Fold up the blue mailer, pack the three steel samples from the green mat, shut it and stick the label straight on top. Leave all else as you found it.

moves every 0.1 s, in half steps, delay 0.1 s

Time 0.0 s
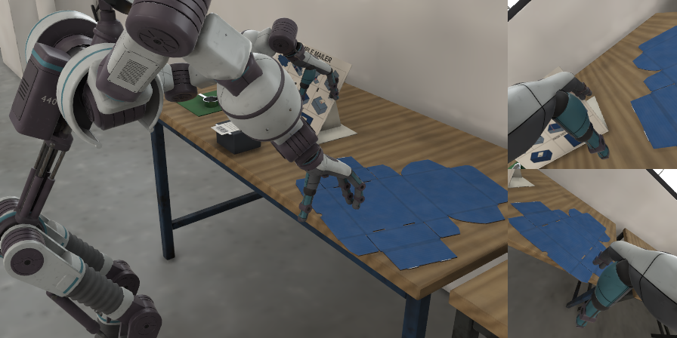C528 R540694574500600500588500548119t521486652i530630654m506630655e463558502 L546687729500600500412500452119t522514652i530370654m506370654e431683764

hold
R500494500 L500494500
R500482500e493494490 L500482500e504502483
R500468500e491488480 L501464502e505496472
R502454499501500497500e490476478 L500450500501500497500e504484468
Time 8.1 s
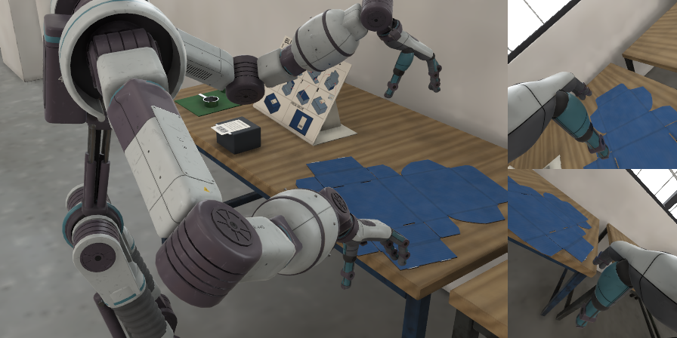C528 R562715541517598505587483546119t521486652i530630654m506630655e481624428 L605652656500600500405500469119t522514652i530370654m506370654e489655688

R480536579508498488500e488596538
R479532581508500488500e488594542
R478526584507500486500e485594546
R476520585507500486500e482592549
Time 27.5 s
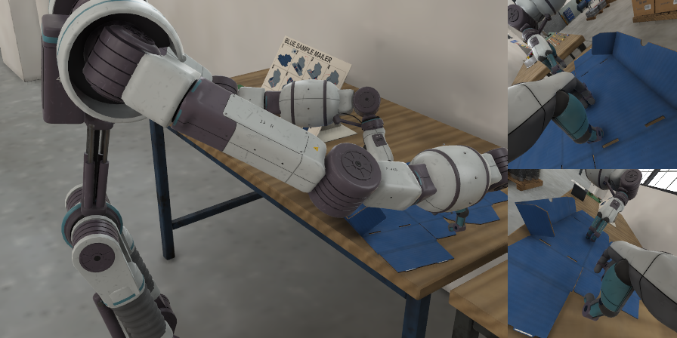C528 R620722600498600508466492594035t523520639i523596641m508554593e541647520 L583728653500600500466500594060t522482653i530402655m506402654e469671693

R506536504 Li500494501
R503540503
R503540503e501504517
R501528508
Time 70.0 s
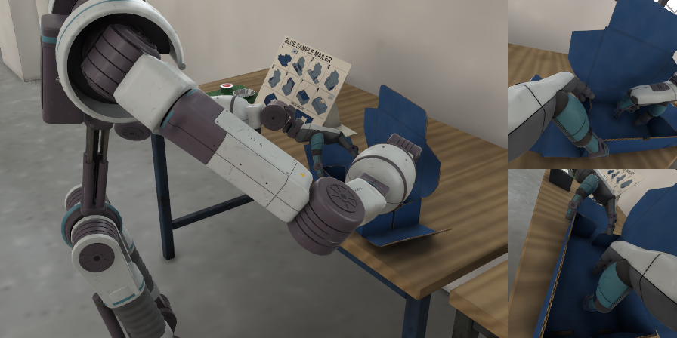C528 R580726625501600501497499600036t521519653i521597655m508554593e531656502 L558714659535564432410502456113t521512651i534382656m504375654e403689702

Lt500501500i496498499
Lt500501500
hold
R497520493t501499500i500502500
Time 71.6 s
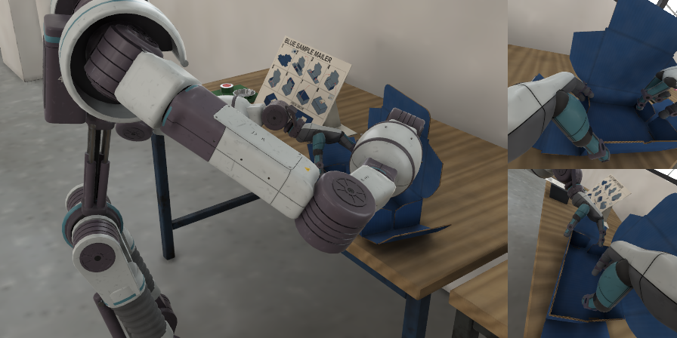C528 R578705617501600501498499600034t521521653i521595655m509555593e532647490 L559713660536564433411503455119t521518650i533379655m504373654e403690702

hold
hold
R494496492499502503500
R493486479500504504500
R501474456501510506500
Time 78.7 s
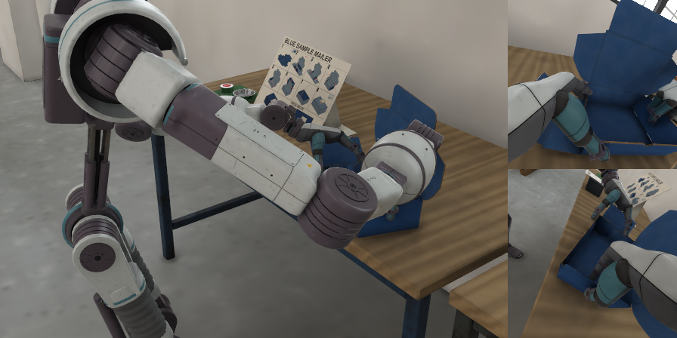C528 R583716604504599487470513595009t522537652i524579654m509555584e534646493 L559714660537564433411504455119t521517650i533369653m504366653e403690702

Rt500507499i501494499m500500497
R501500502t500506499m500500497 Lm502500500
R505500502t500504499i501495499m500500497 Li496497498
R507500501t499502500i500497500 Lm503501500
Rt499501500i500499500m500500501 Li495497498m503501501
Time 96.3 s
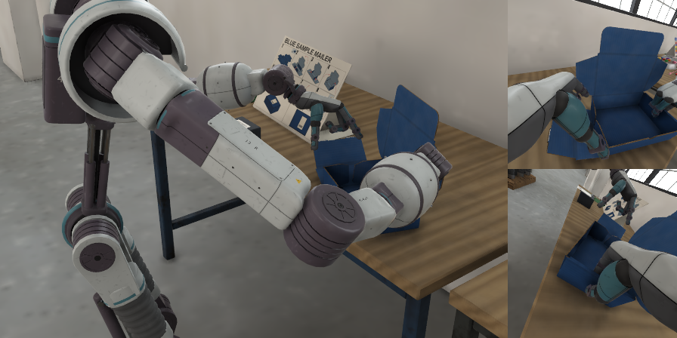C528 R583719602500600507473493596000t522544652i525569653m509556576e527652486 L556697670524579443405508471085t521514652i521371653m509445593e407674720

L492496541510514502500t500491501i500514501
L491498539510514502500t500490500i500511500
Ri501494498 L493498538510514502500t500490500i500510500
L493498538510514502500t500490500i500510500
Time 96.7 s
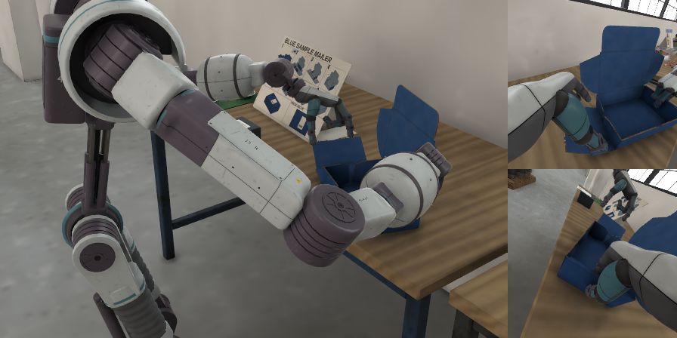C528 R583719602500600507473493596000t522544652i525569653m509556576e527652486 L553696679518583447402509481064t522502653i521389654m509445593e407667726

L493498538510516502500t500489500i500511500
L493498538511514504500t500489500i500511500
L493498538511514504500t500489500i500505500
L492498536510514502500t500489500i500504500
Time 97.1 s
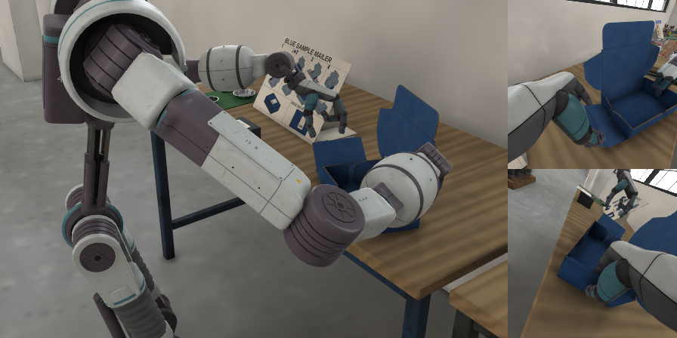C528 R583719602500600507473493596000t522544652i525569653m509556576e527652486 L551696687511587452401508492044t522489653i521403654m509445593e407661731

L493496538512514502500t500495500i501507500m500500499
L494498535510514502500t500501500i500501500m500501500
L494498537510514502500t499500500i500499500
L493500538511514504500t500499500i500499500m500500501
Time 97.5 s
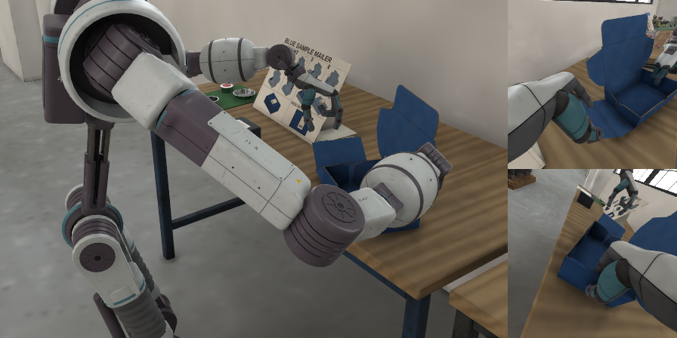C528 R583719602500600507473493596000t522544652i525569653m509556576e527652486 L549695695505590458400507503036t521483653i522406655m509446593e408656735

L493506538512516503500t501489499i501510499m500500498
L495520539512518503500t501498500i500499500m500499500
L498546536512518503500t500499500i499497500
L500566530512516503500t499503500m500500501
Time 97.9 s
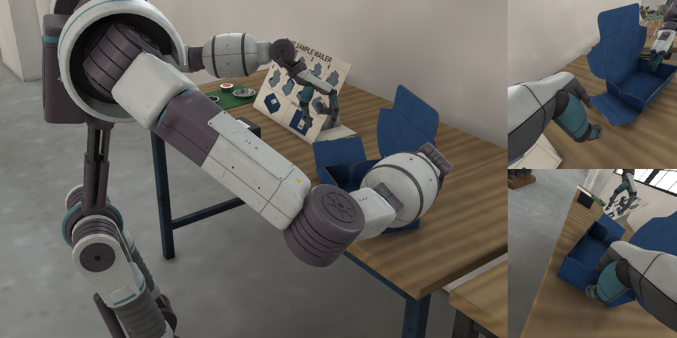C528 R583719602500600507473493596000t522544652i525569653m509556576e527652486 L547698703499594465401504516030t522478653i522408654m509446592e409653737

L505574511510512502500
L508566494
L507540491
L502514495
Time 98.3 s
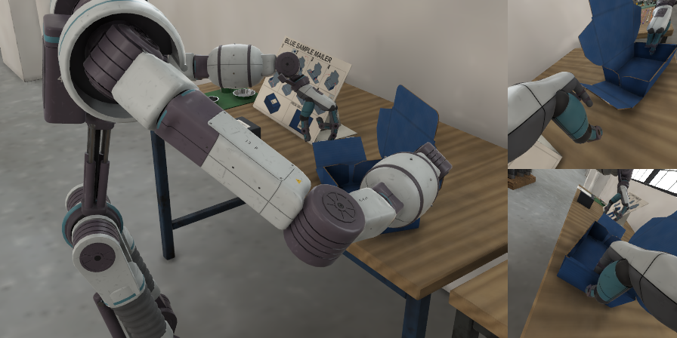C528 R583719602500600507473493596000t522544652i525569653m509556576e527652486 L547712705495595470403502523033t521480653i521405654m509446593e412657734

hold
hold
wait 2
L502500499
hold
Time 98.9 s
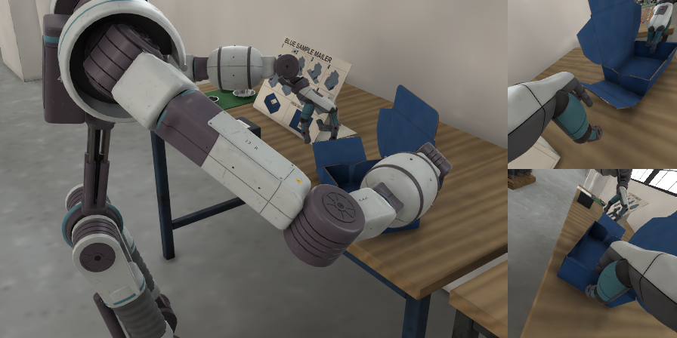C528 R583719602500600507473493596000t522544652i525569653m509556576e527652486 L547712705495595471403502523033t521480653i521405654m509446593e412657734

hold
hold
L511488476500502500500
L518474451
L522464440500508500500
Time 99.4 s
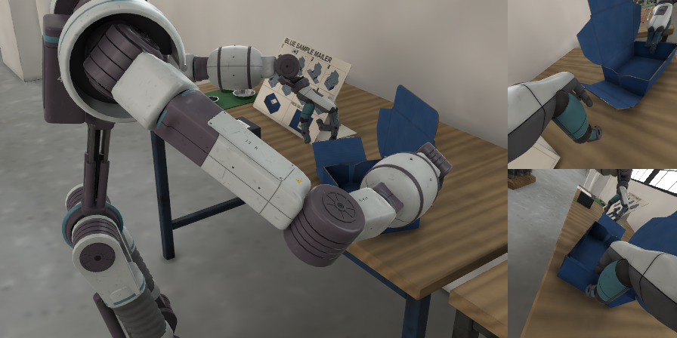C528 R583719602500600507473493596000t522544652i525569653m509556576e527652486 L547711703495595470403502523033t521480653i521405654m509446593e413658733

L520462446501512502500
L519464444502516499500i500499500
L519468444502518499500
L520476441503522497500
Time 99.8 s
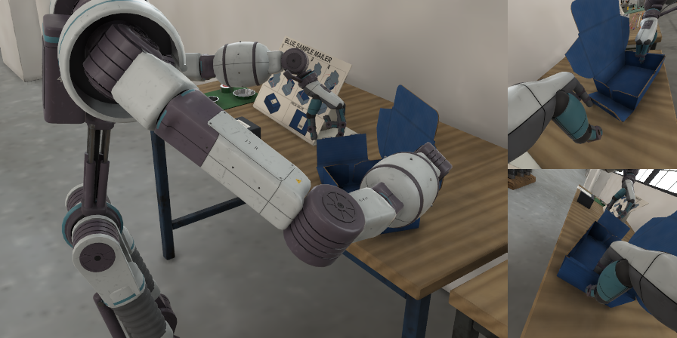C528 R583719602500600507473493596000t522544652i525569653m509556576e527652486 L551703692494596472405503530033t521480653i521406654m509446593e419658732

L523480442503526492500
L524486444504528489500i500499500
L521492447504528489500
L520500456503530486500i500499501
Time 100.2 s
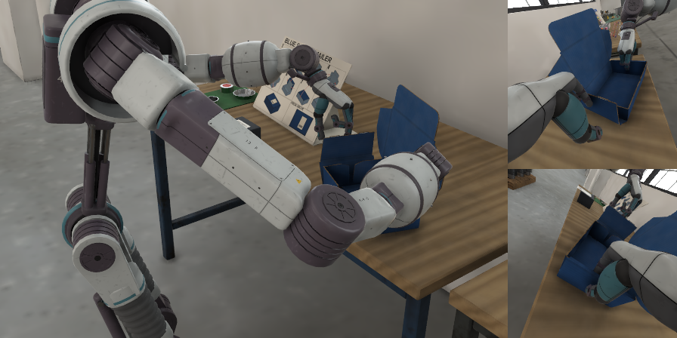C528 R583719602500600507473493596000t522544652i525569653m509556576e527652486 L555698680494597475412507547034t521480653i521405654m509446593e427660729

L519504463500532485500
L517506469499534483500
L517508469501534482500
L518512471499534483500
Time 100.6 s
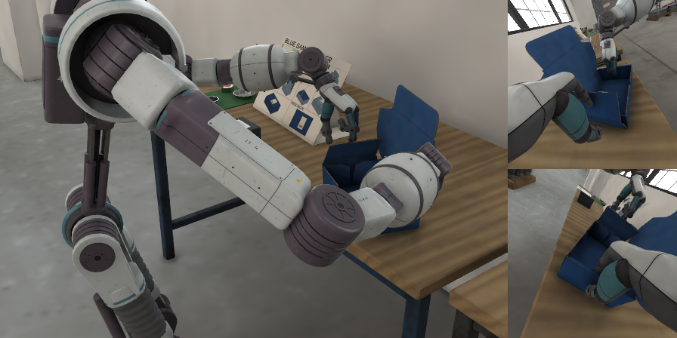C528 R583719602500600507473493596000t522544652i525569653m509556576e527652486 L559698671500597477426515566034t521480653i521405655m509446593e434662726

L519516472495534485500
L520518476494534485500i500500499
L520520476495534485500t500499500i500501499
L519526479498532486500t500498500
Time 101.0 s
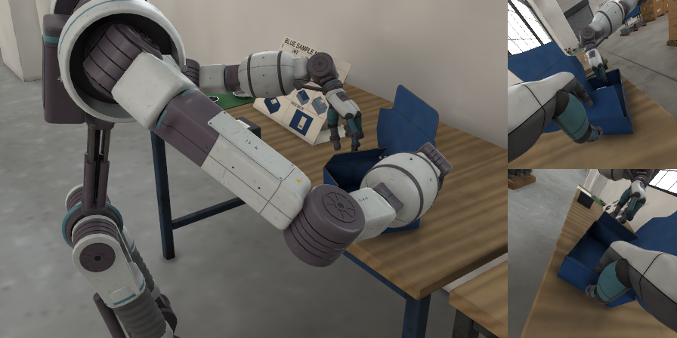C528 R583719602500600507473493596000t522544652i525569653m509556576e527652486 L563701666506596474447525581033t521480653i521406655m509446593e440665720

L517534479500530489500t500499500i500501500
L515540485505528491500i500499500
L514542487510524493500t500496500i500503500m500500499
L509536492517514499500t501492500i501506500m500501496
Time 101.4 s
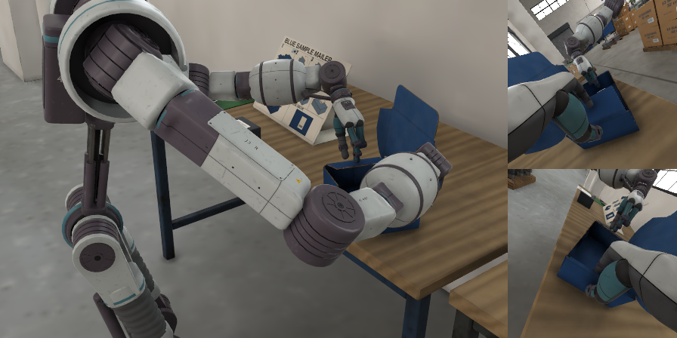C528 R583719602500600507473493596000t522544652i525569653m509556576e527652486 L566706662509596472469529590031t521479653i522408654m509446593e447668715

L507530495524506505500e521482504
L506522498527500506500t501492499i501509499m500500496
L503518501525498507500t500495499i501506499m500500496
L503516501522498506500t500499500i500503500m500500496
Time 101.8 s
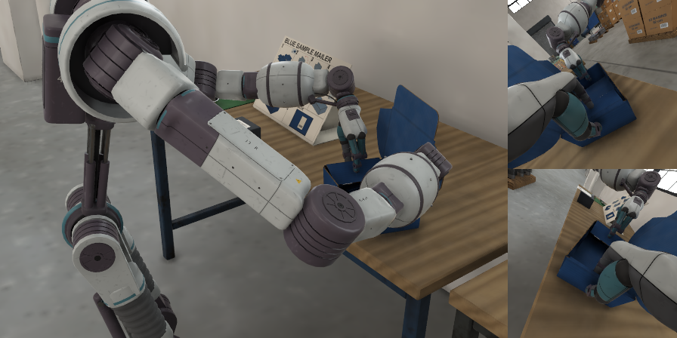C528 R583719602500600507473493596000t522544652i525569653m509556576e527652486 L567713661507599486475516596020t522470653i523414654m509447588e453665714

L503516501520500506500t500498500i500503500m500500497
L503514501519500505500m500499498
L503512501519500505500t500497500i500502500
L501512502520500506500i500502500m500499500
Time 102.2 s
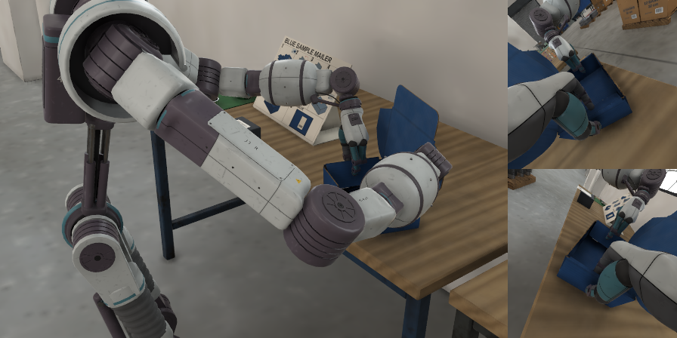C528 R583719602500600507473493596000t522544652i525569653m509556576e527652486 L567715662503600501475500597016t522468652i523418654m509446584e456663714

L502512504520498506500t499498500i500503500m500500501
L503508503515498504500t499498500m500500501
Lt500498500i501503500
Lt500498500i500503500
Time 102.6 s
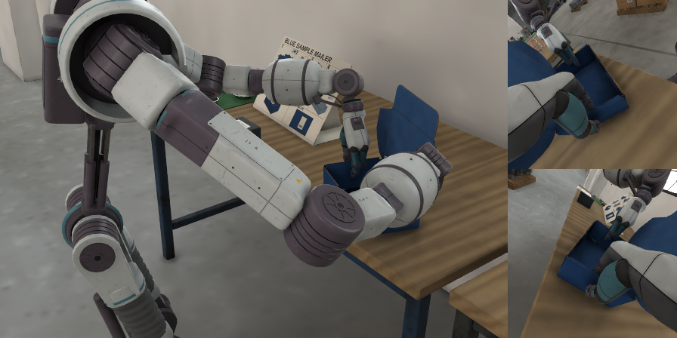C528 R583719602500600507473493596000t522544652i525569653m509556576e527652486 L567717663499599514474487596012t522465652i523419654m509446584e459661714

Lt500498500i500503500
R503502501500500500500 L503502501t500498500i500504500
Lt500498500
Lt500498499i501504499
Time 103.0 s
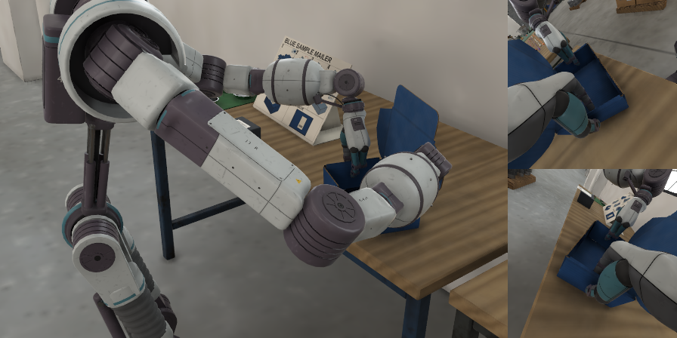C528 R583719602500600506473494596000t522544652i525569653m509556577e527652486 L567717663499599514474486596009t522463652i523420654m509446584e459660714

Lt500497499i501504499
hold
L498502501t500498500
L496504500499502503500m500500499
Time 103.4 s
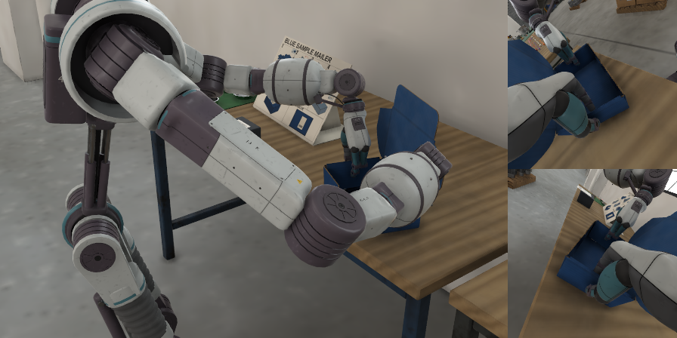C528 R584719602500600507473494596000t522544652i525569653m509556577e527652486 L567717663499599514474486596007t522462652i524422654m509446584e459660714

L494506501498502505500m500499498
L496506500t500501500i500502500
Li500501500
Lt500502501m500501502
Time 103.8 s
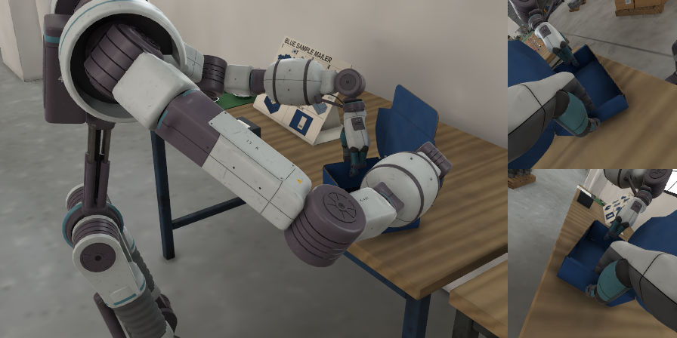C528 R584719602500600507473494596000t522544652i525569653m509556577e527652486 L567717663497599513475487596008t522461652i524422654m509445583e459660714

Li499500500m500501503
Lt500498500i500504500m500501504
L498506501t500496499i501505499m500500503
Lt500495499i501506499m500500502
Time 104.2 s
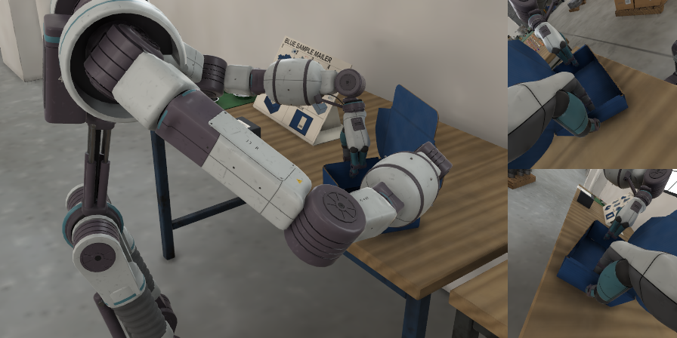C528 R584719602500600507473494596000t522544652i525569653m509556577e527652486 L566717663497599513475486596007t522462653i523422655m509446586e459660714

hold
Lt500497499i501505499
R500500500500500500500 L500500500t500496499i501506498
Lt500495499i501507498
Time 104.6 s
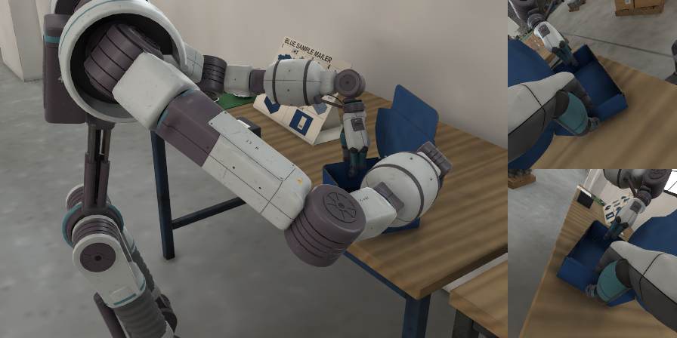C528 R584719602500600507473494596000t522544652i525569653m509556577e527652486 L566717663497599513475486596004t522459652i524424654m509446587e459660714

Lt500495499i501507498m500500499
Lt500494498i501508498
Lt500493498i501509498
Rt500509498i501492498 Lt500492498m500500499
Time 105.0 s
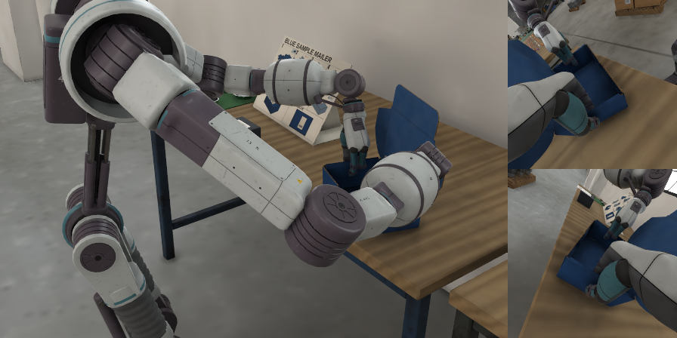C528 R584719602500600507473494596000t522544652i525569653m509556578e527652486 L566717663497599513475486596002t522458652i524426654m509446587e459660714

Lt500491498i501510497m500500498
Lt501489498i502511497
Rt501511497i502491497 L500502500t501488497i502512496
L498504501503498501500t501487496i502514496m500499499
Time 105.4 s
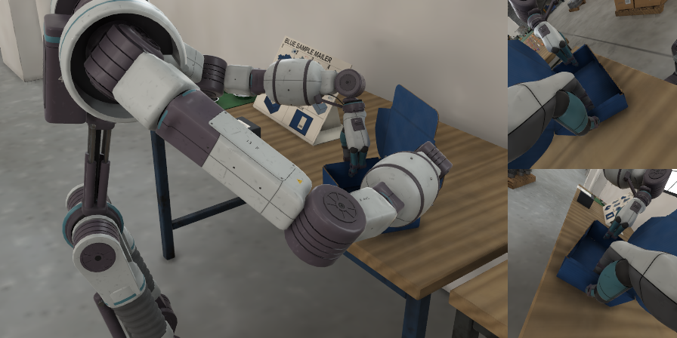C528 R584719602500600507473494596000t521544653i525569654m509556578e527652486 L566717663497599513475486596001t522457652i524426654m509446585e459660714

L498506501t501486496i503515495
L496506502t501486496i503516495m500500499
L496506502501500502500t501485495i503517494m500500499
Lt501484495i502518494m500500498
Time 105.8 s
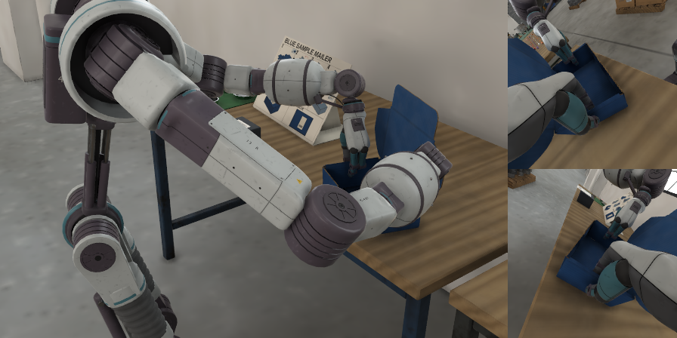C528 R584719602500600507473494596000t522544653i525569654m509556578e527652486 L566717663497599514474485595000t522456652i525427654m509445584e459660714

Lt502483494i503519493
hold
Lt502482494i504520492m500500499
L498506501t502481494i503521492
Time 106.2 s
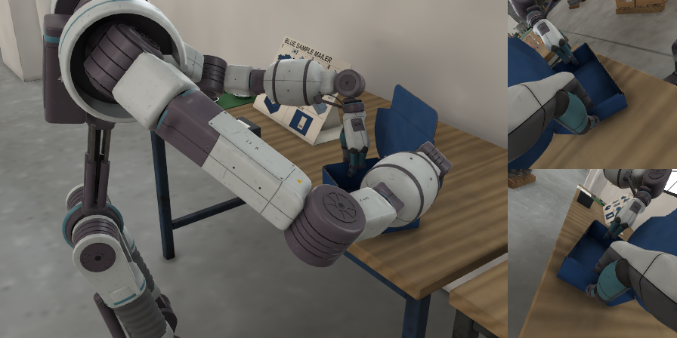C528 R584719602500600507473494596000t522544653i525569654m509556578e527652486 L566717663496599515474485595000t522456652i525427654m509445582e459660714

Lt502480493i503522491m500500499
L500500500500500500500
Lt502479492i504523490m500499499
Lt503478492i505524490m500499498
Lt503477491i505525489
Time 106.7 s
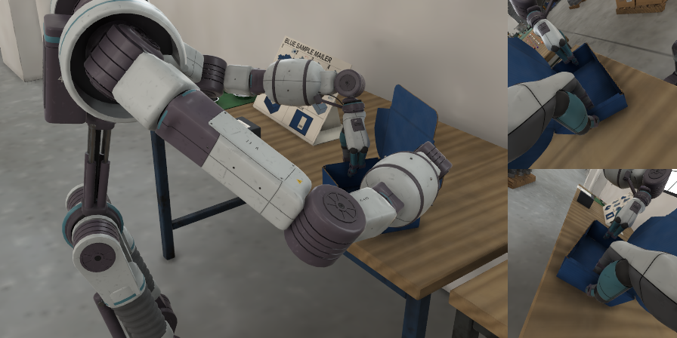C528 R584719602500600507473494596000t522544653i525569654m509556578e527652486 L566717663496599514474485595000t522455652i524428654m509445581e459660714

L500502500497500499500t501485495i502517494
L497504503488500497500t497497499i495506498m500500501
L497506508475500493500t496500500i494499500
L498506510471500493500t499501500
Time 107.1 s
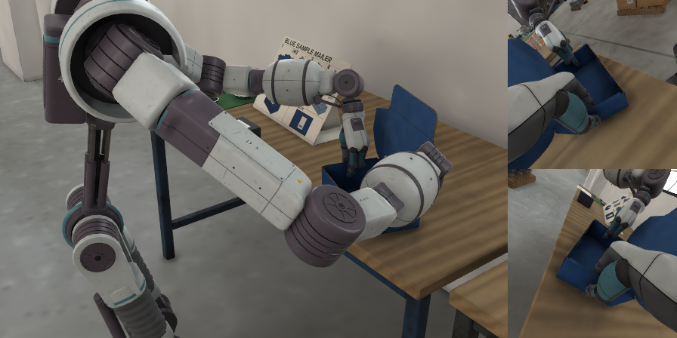C528 R584719602500600507473494596000t522544653i525569654m509556578e527652486 L566717663497599511473489596000t524456652i526427655m509444579e458661714

L498506510475502493500t500496499i500505498m500502512
L500506504493502499500t501486496i502517494m500502509
L502504499511500504500t502476492i504526490m500500502
L502502495520500506500t502476491i504526489m500500496
